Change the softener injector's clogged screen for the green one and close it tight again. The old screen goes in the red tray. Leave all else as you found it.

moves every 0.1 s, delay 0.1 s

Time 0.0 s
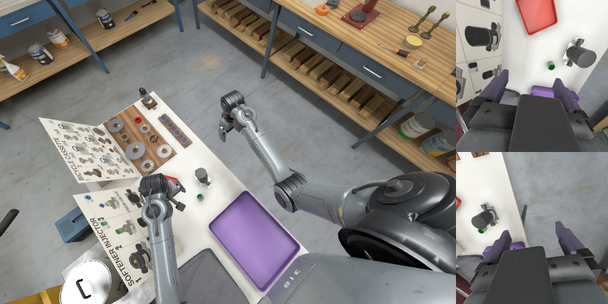C566 R506693360500600500574500567094e551647281 L444702287500600500574500567094e468648200

hold
B504499500
B513495500
B526490499
B539486499
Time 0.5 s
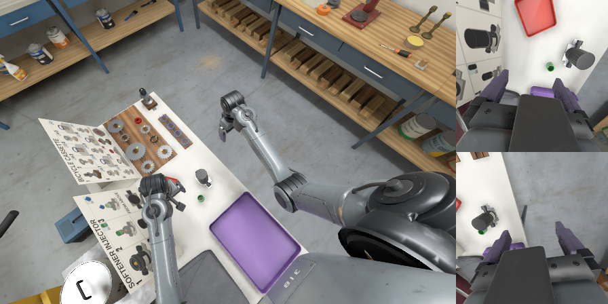C566 R506692360500600500573500568094e552645282 L446700287500600500573500568094e471646199

B548483499
B553481498
B555480498
B554480498
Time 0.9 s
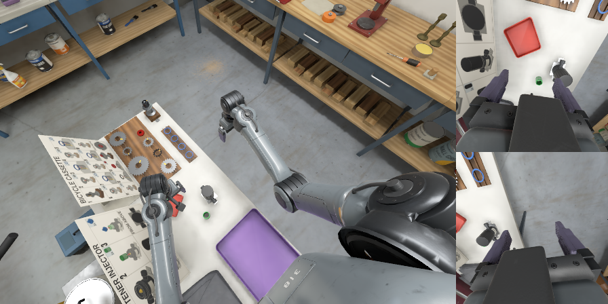C567 R502693360500600500574500567094e548648279 L440702287500600500574500567094e466648197

B550481499
B543484499
B533488499
B520493499
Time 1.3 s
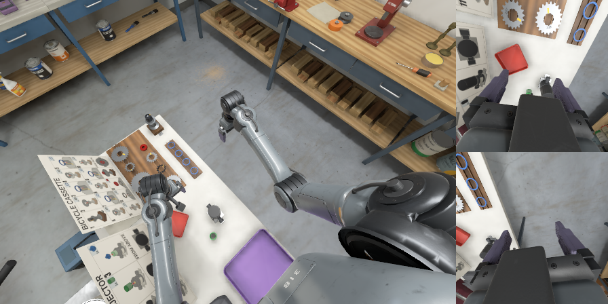C566 R504692359500600500574500568094e550647281 L443701286500600500574500568094e468648198

B507498500
hold
hold
hold
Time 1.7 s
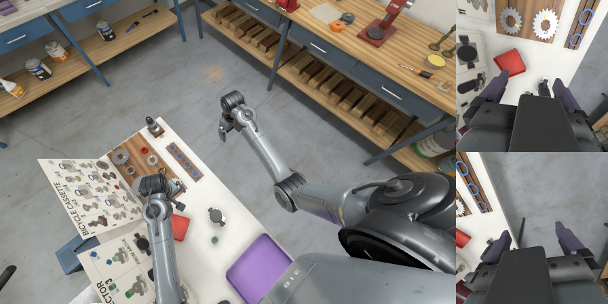C566 R503691358500600500574500567094e548646280 L442700286500600500574500567094e465646199

hold
hold
hold
R498503490500508500478 L502502489500503500460
R495507478500515500500 L503505475500507500460
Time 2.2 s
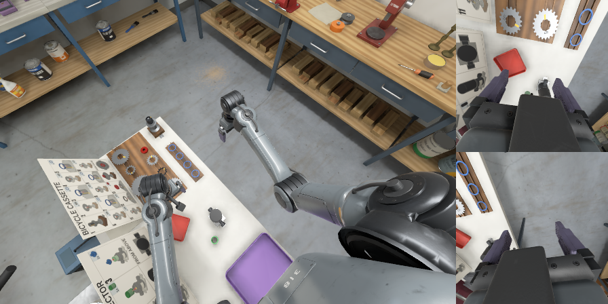C566 R503691358500600500574500567094e548646280 L442700286500600500574500567094e465646199

R494512464500517500500 L505510460500508500460
R492513457500518500500 L507511454500508500500
R491514453499517500500 L507512450500508500500
R490514453499517500500 L506512450499508500460
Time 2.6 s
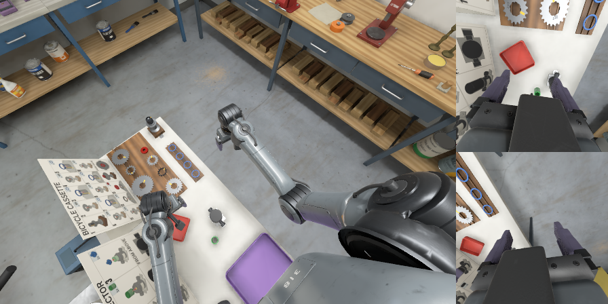C566 R501695347500600501587500549089e553649271 L443703273500600500580500560089e470650184

R490514454500518500500 L506512450499507500463
R491514455500518500500 L507512450500507500500
R491514453500517500500 L508512450500508500500
R491513453500517500500 L506511451500508500500
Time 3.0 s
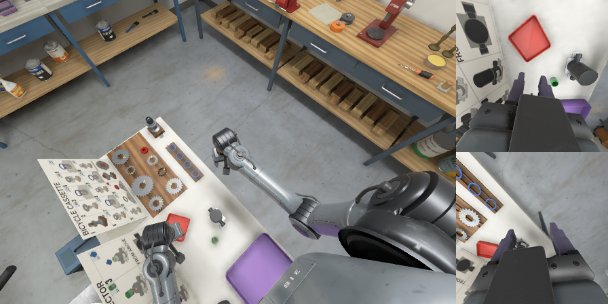C566 R496702324500600500598500520072e561651261 L446709248500600500588500548030e477651163

R491513454500517500500 L505510455500508500500
R491514454500517500500 L506509460499507500500
R490514454499517500500 L504507471499505500500
R490514454499517501500 L502504482500504500500
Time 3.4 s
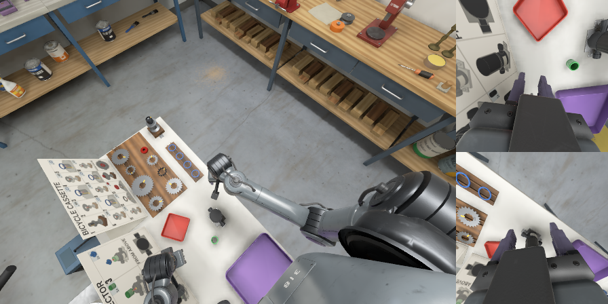C566 R492707305500600501600500496072e568651256 L449713230500600500592500538030e484646146

R490513455500518501500 L501502493
R492514455500518500500
R492515460500517500500 L500500500
R492515467500516500500
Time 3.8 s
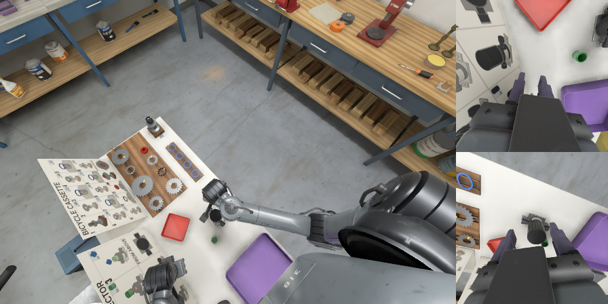C566 R487714282500600500594500466072e570651253 L450715223500600500594500534030e486644142

R495514478500513500500
R498511490500508500500
R500506497 L500500501
R500502499
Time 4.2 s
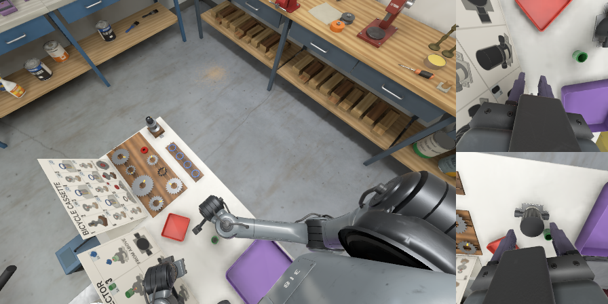C566 R485720272500600500585500448072e567651249 L450715223500600500594500534030e486644142

R500500500500500500500
hold
hold
R500510501
R499519501
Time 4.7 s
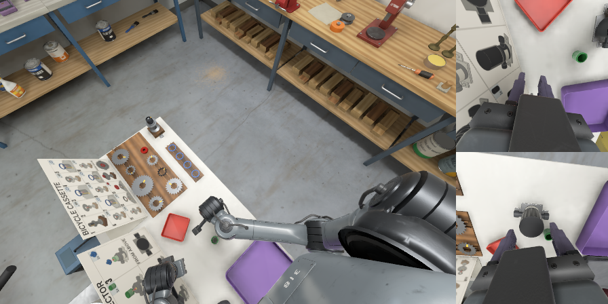C566 R485721271500600500585500447072e567651249 L450715223500600500594500534030e486644142

R499524499
R500526500
R500521500
R500513500
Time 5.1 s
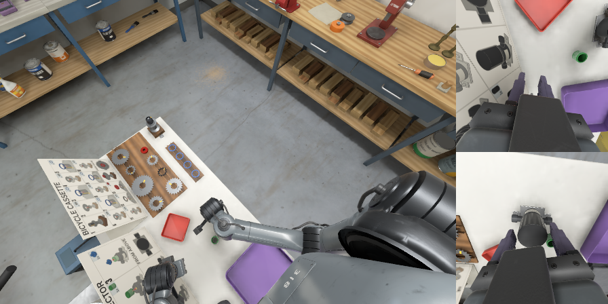C566 R485731272501600500585500448072e563650243 L450715223500600500594500534030e486644142

hold
R500501500
hold
R500500500500500500472
hold
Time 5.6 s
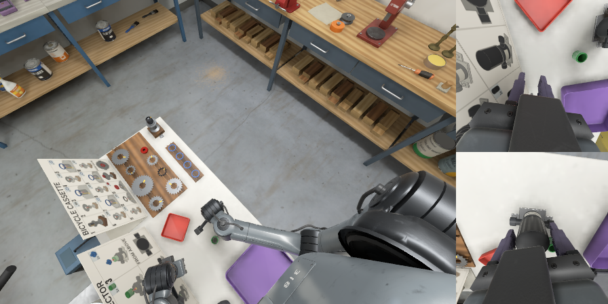C566 R485735272500600500585500448072e562650241 L450715223500600500594500534030e486644142

hold
hold
hold
hold
hold
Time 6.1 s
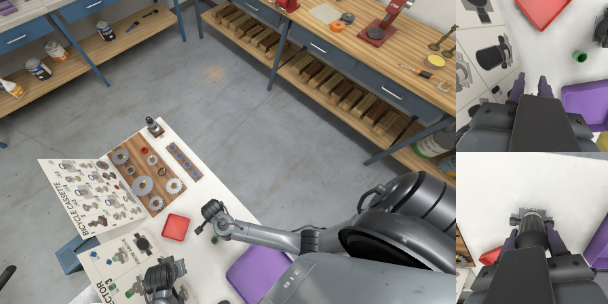C566 R485735272500600500585500448056e562650241 L450715223500600500594500534030e486644142

hold
R500500500500478500500
R500500500500456500500
R500500500500448500500
R500500500500446500500
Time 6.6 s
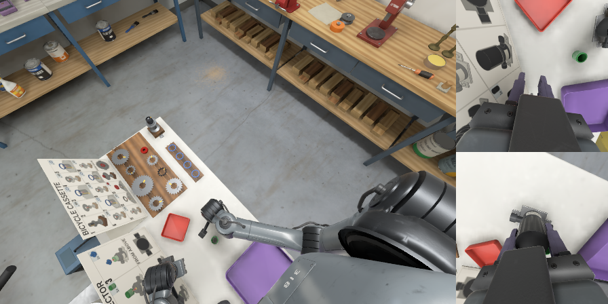C566 R485734272500600500597500477055e564651245 L450715223500600500594500534030e486644142

R500500500500447500500
R500500500500447500500
R500500500500447500500
R500500500500447500500
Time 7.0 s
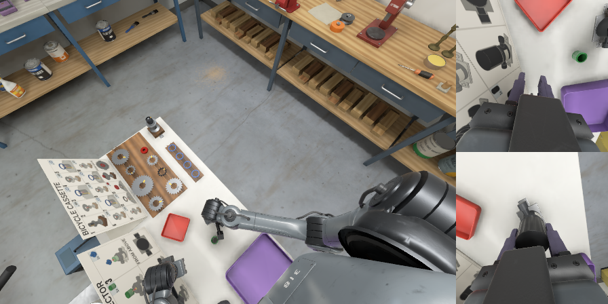C566 R485734272500600500589500546055e568651252 L450715223500600500594500534030e486644142

R500500500500447500500
R500500500500448500500
R500500500500448500500
R500500500500447500500e495498525
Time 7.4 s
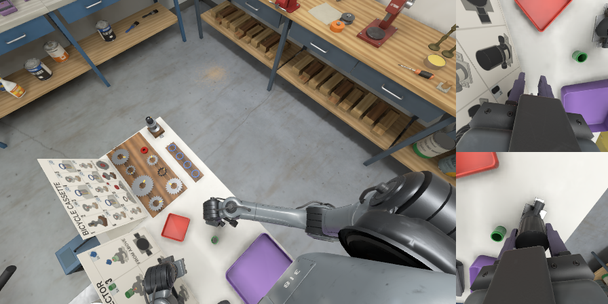C566 R485734272500600500527500596055e569651260 L450715223500600500594500534030e486644142

R500500500500447500500
R500500500500447500500
R500500500500448500500
R500500500500448500500
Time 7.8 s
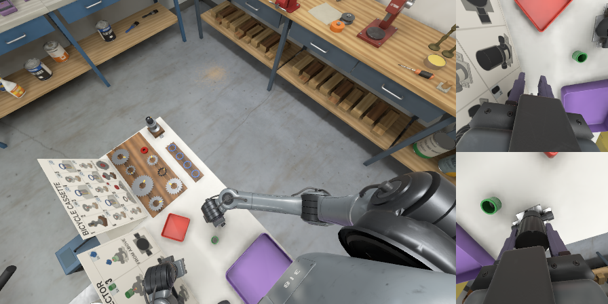C566 R485734272500600500441500581055e566650271 L450714223500600500594500534030e486644142

R500500500500447500500
R500500500500447500500
R500500500500448500500
R500500500500448500500
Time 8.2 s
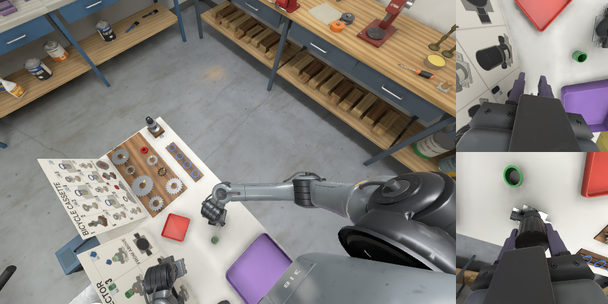C566 R485734272500600500401500513055e561646283 L450715223500600500594500534030e486644142

R500500500500448500500
R500500500500448500500
R500500500500447500500
R500500500500448500500
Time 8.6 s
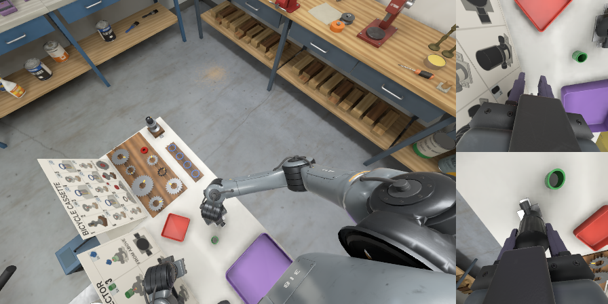C566 R484734272500600500416500446055e554640295 L450715223500600500594500534030e486644142

R500500500500448500500
R500499500500448500500
R500499500500448500500e487487513
R500498500500449500500
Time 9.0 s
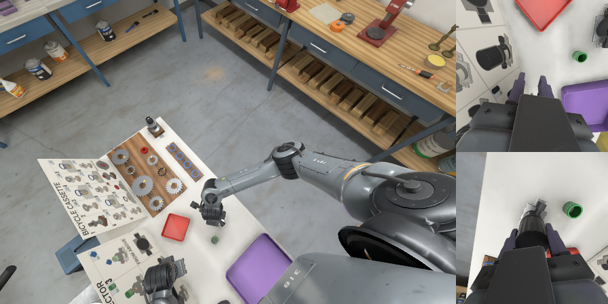C566 R484734271500600500491500400055e546633303 L450715223500600500594500534030e486644142

R500498500500449500500
R500498500500448500500
R500497500500448500500
R500497500500452500500
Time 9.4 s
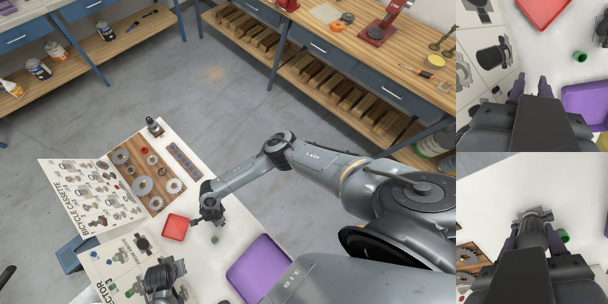C566 R484734271500600500566500425055e539627308 L450714223500600500594500534030e486644142

R500497501500470500500
hold
hold
hold
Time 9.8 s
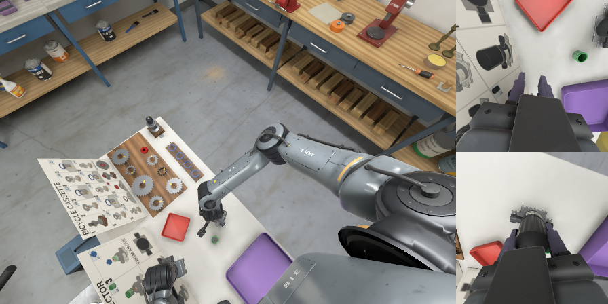C566 R485734271500600500593500462055e534623311 L450714223500600500594500534030e486644142

R500497501500500500510
R500497501500500500509
hold
hold
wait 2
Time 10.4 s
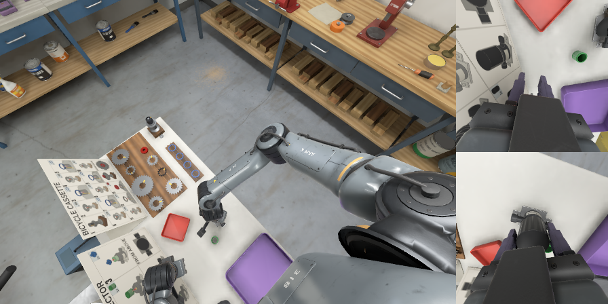C566 R484733272500600500593500462064e534622311 L450715223500600500594500534030e486644142

R500501499500512500500
R500501499500534500500
R501501499500548500500
R501501500500551500500
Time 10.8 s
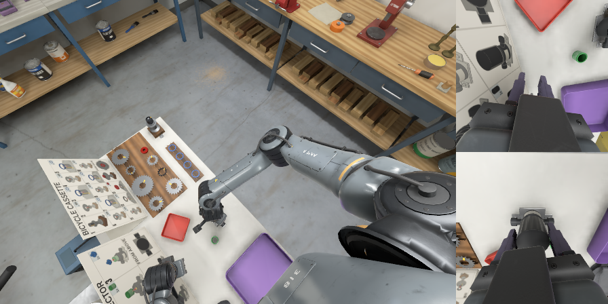C566 R484733272500600500581500441064e536625310 L450715223500600500594500534030e486644142

R500501501500551500500
R500501500500552500500e520517487
R500501500500552500500
R501501500500552500500
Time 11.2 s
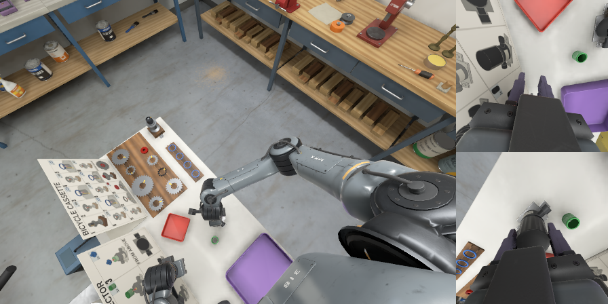C566 R485733272500600500503500400064e545632305 L450715223500600500594500534030e486644142

R500501500501552500500
R500501500501552500500
R500500500500551501500
R500500500500551501500
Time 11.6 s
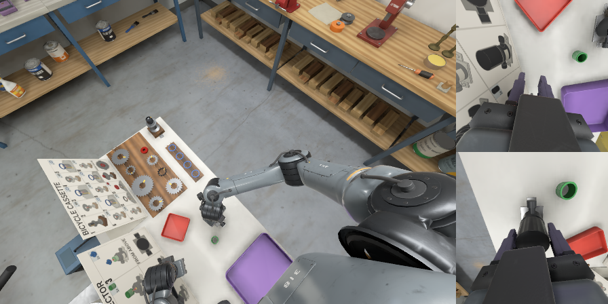C566 R485734272500600500438500422064e552638298 L450715223500600500594500534030e486644142

R500500500500552500500e516514475
R499500499500552500500
R500500499500551500500
R500500500501551500500
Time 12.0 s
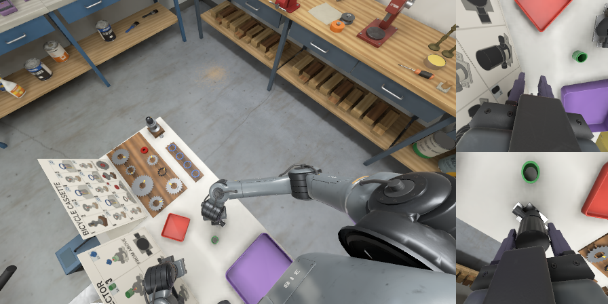C566 R485734272500600499400500501064e559644288 L450715223500600500594500534030e486644142

R499500500501552500500
R499500499500551500500
R500500500500551500500
R500500500500551500500
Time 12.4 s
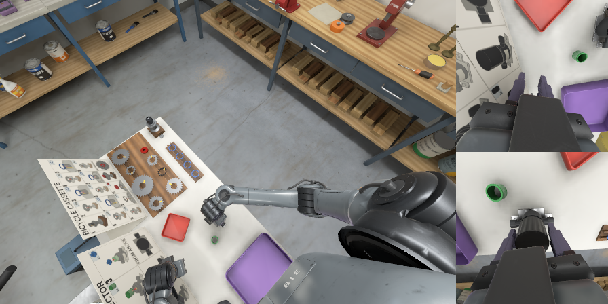C566 R484734272500600500431500573064e564649275 L450715223500600500594500534030e486644142

R500500500500551500500
R500500500501551500500
R500499500501552500500
R500500500501551500500
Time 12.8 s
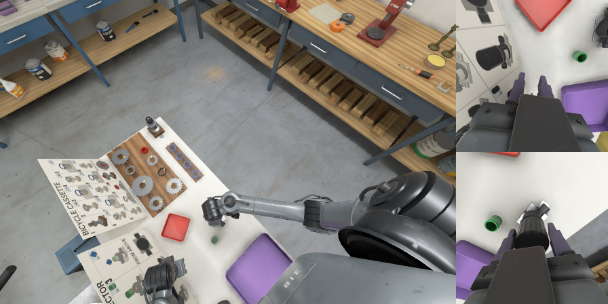C566 R485734272500600500505500600064e568651264 L450715223500600500594500534030e486644142

R499500500501551500500
R499500500500551500500
R500500500500551500500
R500500500501551500500
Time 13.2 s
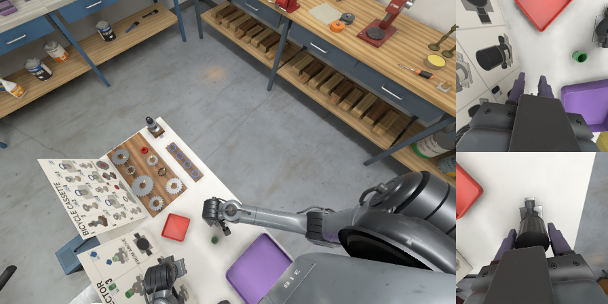C566 R485734272500600499576500565064e569651255 L450715223500600500594500534030e486644142

R500500500501551500500
R500500500500551500500
R500500500500552500500
R500500500501552500500
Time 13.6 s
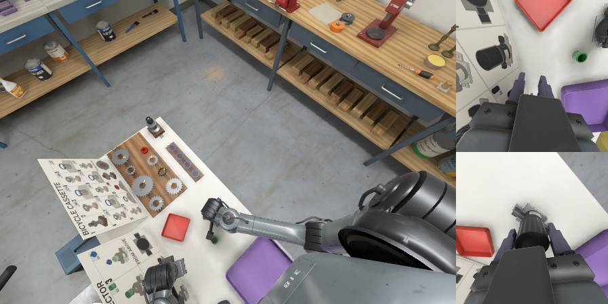C566 R485734272500600499600500491064e566651247 L450715223500600500594500534030e486644142

R500500500501539500500
R500500500500517499500
hold
R499499501501500500500
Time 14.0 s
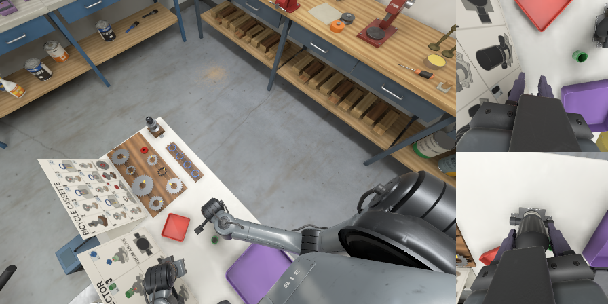C566 R485734272500600500585499447064e562650242 L450715223500600500594500534030e486644142

R500500500501500500480
hold
hold
hold
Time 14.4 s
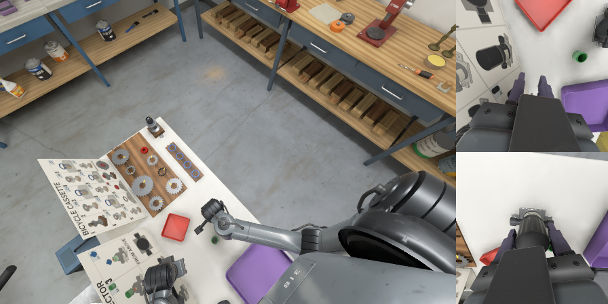C566 R485734272500600500585500447058e562650242 L450715223500600500594500534030e486644142

hold
hold
R500500500500487500500
R499499500500466500500
R500499500500453500500
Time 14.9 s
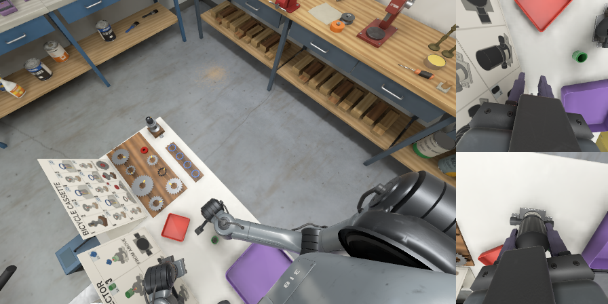C566 R485734272500600500589500454056e563650243 L450715223500600500594500534030e486644142

R500499500500449500500
R500499500500448500500
R500499500500447500500
R500499500500447500500
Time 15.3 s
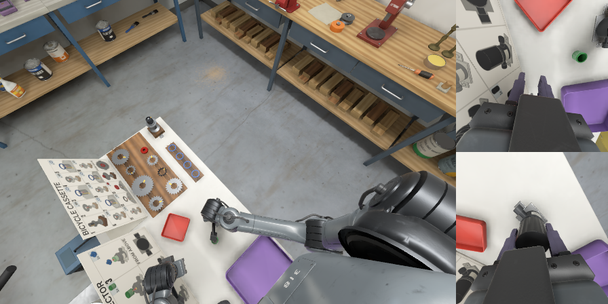C566 R485734272500600500596500528056e568651250 L450715223500600500594500534030e486644142

R500499500500448500500
R501499500500448500500
R501499500500448500500
R501499500500448500500e498499522
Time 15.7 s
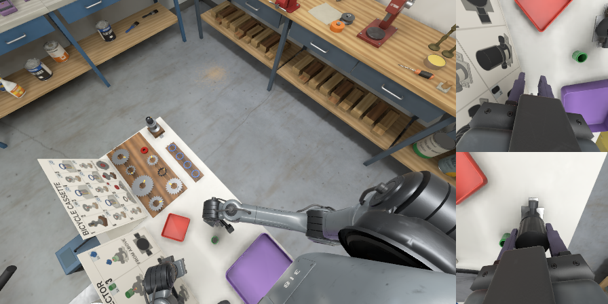C566 R484734272500600500554500584056e569651257 L450715223500600500594500534030e486644142

R501499500500448500500
R501499500500448500500
R501499501500448500500
R501499501500448500500
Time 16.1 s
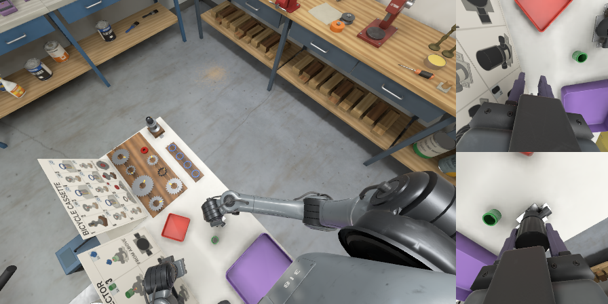C566 R484734272500600500468500595056e568650267 L450715223500600500594500534030e486644142

R501499501500448500500
R501499501500448500500
R501499501500448500500
R500499501500448500500
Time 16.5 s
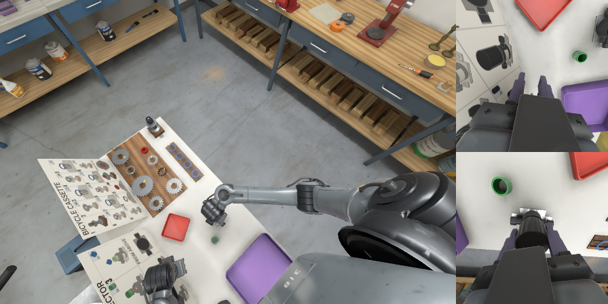C566 R484733271500600500409500542056e563648279 L450715223500600500594500534030e486644142

R500499501500448500500
R500499501500448500500
R500499501500448500500
R500499501500448500500
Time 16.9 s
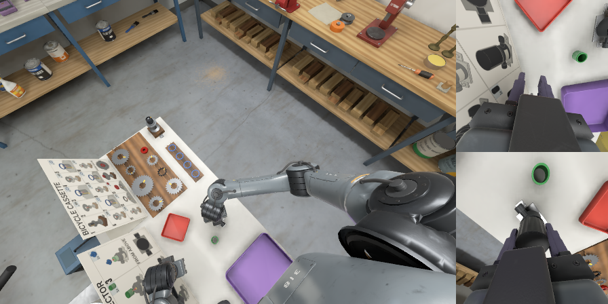C566 R485733271500600500407500464056e557642291 L450715223500600500594500534030e486644142

R500499501500448500500
R500499501500448500500
R500499501500448500500
R500499501500448500500
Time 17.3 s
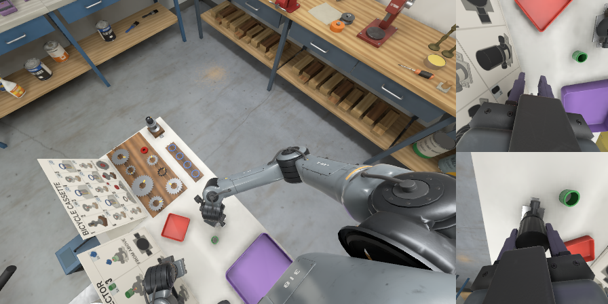C566 R485733271500600500453500412056e549636301 L450715223500600500594500534030e486644142

R499498501500448500500e485486513
R499498501500448500500
R500497501500448500500
R500497500500448500500
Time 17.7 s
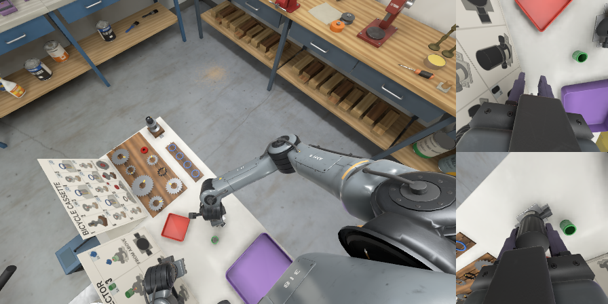C566 R485733272500600500541500409056e542629307 L450715223500600500594500534030e486644142

R500497500500449500500
R500497500500461500500
R500497500500481500500
hold
